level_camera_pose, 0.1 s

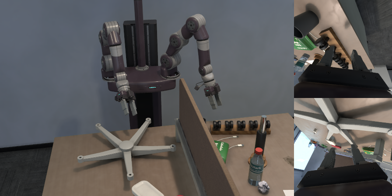R -137 962 1560, 24 61 -75, 66 46 59, 50. L 364 1024 1702, 28 89 -35, 62 11 78, 55. Base. Camera 1146, -2 49 87, 100 5 0
R466741640524561425566546559050 L591756675528589465562511578055 B500500500

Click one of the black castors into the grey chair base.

R469740637534553422551560562050 L591755670527585455575511565055
